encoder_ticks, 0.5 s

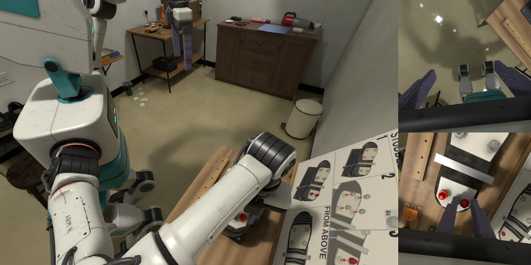R joints 140 69 -127 92 -73 100 148, 426 -442 169, 0 0 -100, 78 -63 0, 28. L joints 154 4 -134 58 -22 105 -143, 433 81 387, 0 0 -100, 0 -100 0, 128. Torso joints 205. Base. Camera 251 -575 660, 25 67 -70, 93 -36 0
3639,2828,606,3098,1219,3184,3737,28,3797,2089,528,2706,1801,3238,420,128,205,0,0,2048

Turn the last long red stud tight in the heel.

3622,2831,628,3098,1213,3190,3274,28,3798,2089,528,2707,1801,3238,420,128,205,0,0,2048
